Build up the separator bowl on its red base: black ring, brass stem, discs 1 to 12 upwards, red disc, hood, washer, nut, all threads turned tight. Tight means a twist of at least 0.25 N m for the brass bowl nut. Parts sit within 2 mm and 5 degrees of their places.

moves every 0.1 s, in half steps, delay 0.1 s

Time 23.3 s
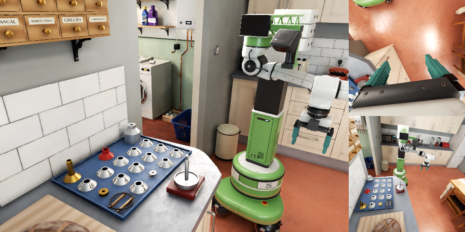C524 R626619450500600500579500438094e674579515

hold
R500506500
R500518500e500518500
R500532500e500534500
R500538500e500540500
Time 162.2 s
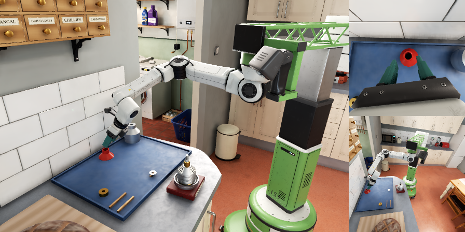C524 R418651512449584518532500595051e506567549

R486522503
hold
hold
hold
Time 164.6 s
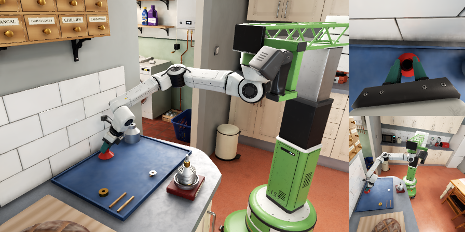C524 R414660514448584518532500595032e504575546

R548432476
R568440462
R581456454
R588464449
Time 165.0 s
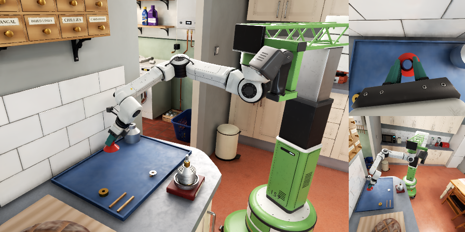C524 R425648508448584518532500595032e507564550

R591466449e512450500
R590466450e509452496
R590466450e507456493
R590466450e505460489
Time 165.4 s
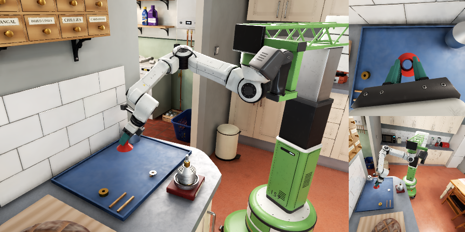C524 R444640497448584518532500595032e510554551

R591466449e501470487
R589466447e497496493
R589466447e494498491
R590466450
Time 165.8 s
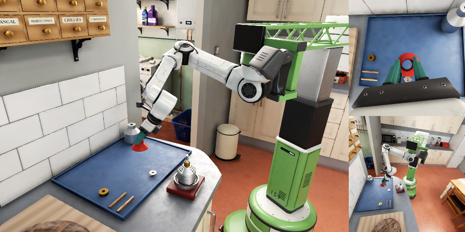C524 R466632485448584518532500595032e510548548

R591464449e484494473
R589466447e477508469
R588468449e474502458
R591472449
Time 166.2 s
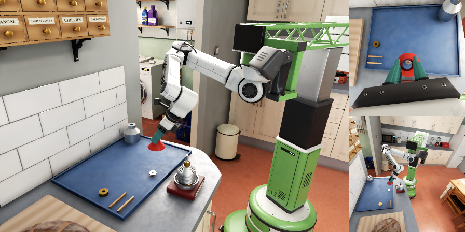C524 R482626475448584518532500595032e507547543

R591476449
R592484447
R589498447e465496398
R573524458e471502399
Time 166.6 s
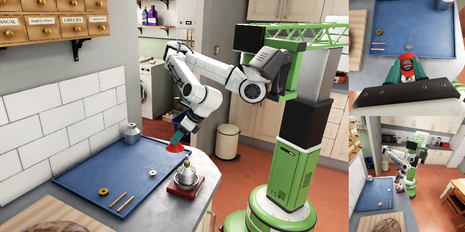C524 R502621464448584518532500595032e501546528

R551546471e474520413
R528554485
R511548493
R503528499
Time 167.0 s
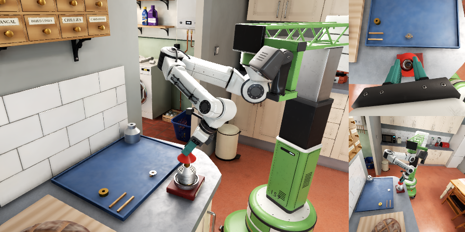C524 R512631459448584518533500595032e495549510

hold
R500500500
hold
R500500500
R500508500
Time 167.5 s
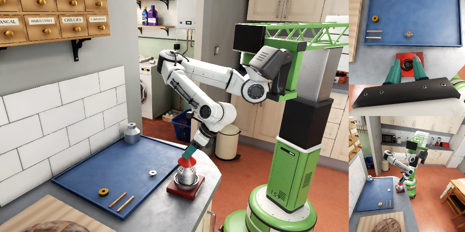C524 R512633459448584518533500595032e494552508

R500518500
R500526500
R500530500
R500526500
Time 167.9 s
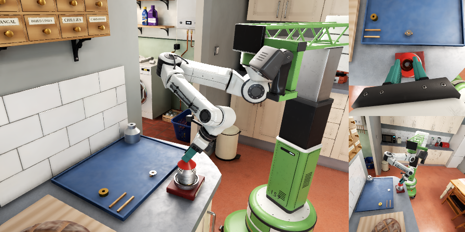C524 R512638459448584518533500595032e494555507

R502520501
R502516501
R500512500500500500514
R500506500
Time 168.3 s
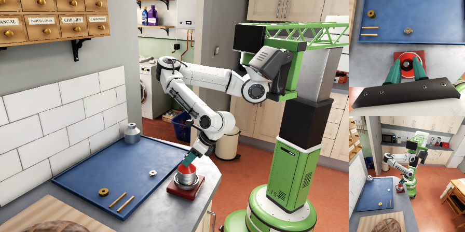C524 R512642459448584518533500595032e493559506

hold
hold
hold
R500500500
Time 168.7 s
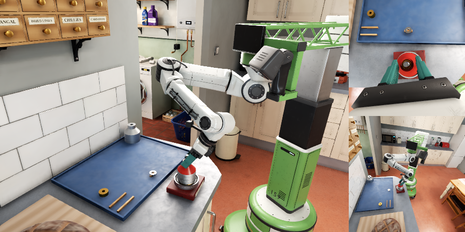C524 R512642459448584518533500595046e493560506

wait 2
R500476500500500500514
R496454507
R477450533
R456460562
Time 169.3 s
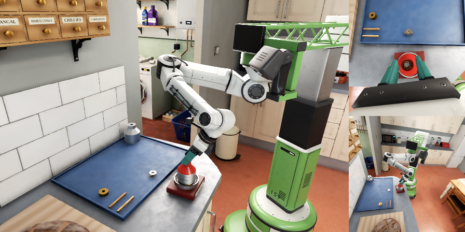C524 R511638459448584518533500595047e494556508

R442478582
R435496589e556466637
R433504592e563492636
R434504593e570512633
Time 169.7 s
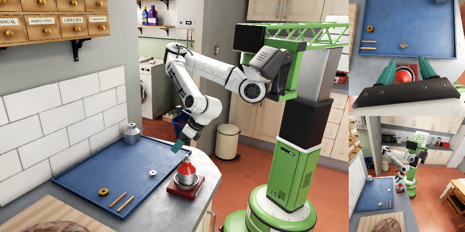C524 R500633475449584518532500595060e503547533

R434506591
R434506591
R434506591
R434504593
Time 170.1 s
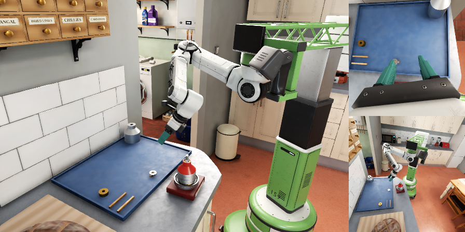C524 R485634494449584518533500595060e518548558

R433504592e565492555
R434504591e554494541
R434506591e548502537
R436506592e542506531
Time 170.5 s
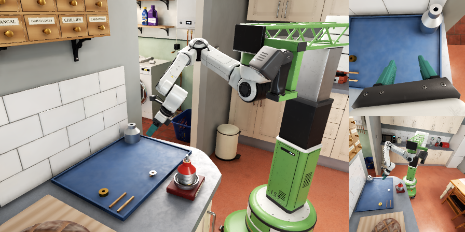C524 R471635514449584518533500595060e532547570

R436506592e533508526
R434504591e525512520
R434504591e517516515
R434504591
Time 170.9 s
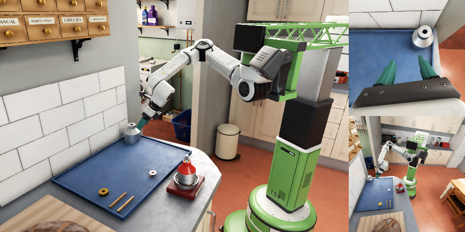C524 R457637534449584518533500595060e539549575

R436506592
R440508585500498500500
R456518560
R474526533
